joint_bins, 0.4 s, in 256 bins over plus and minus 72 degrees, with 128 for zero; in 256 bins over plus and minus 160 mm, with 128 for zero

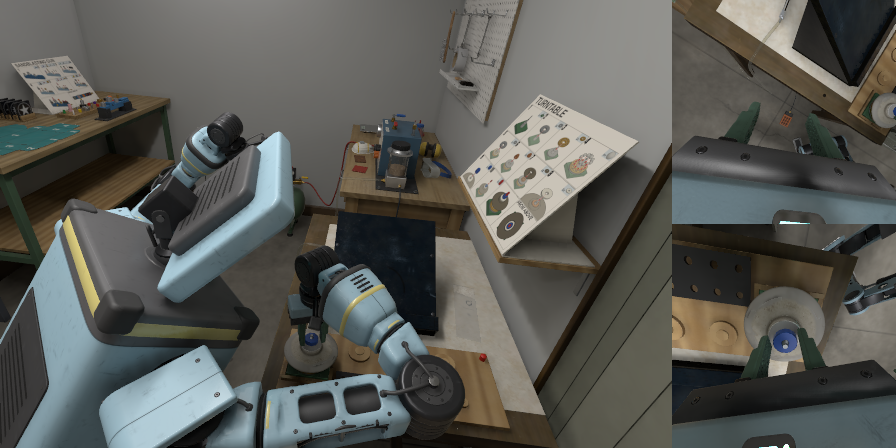R joints 130 36 -80 127 100 -98 -154, 391 -118 100, -1 0 -100, -92 40 0, 38. L joints 122 52 -38 115 93 -115 35, 484 272 280, 38 -19 -91, -42 -91 1, 65. Torso joints 262. Base. Camera 26 -569 756, 58 64 -51, 77 -63 8

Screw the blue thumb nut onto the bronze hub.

127 128 128 128 128 128 121 88 128 128 128 128 128 128 128 150 128 128 128 128
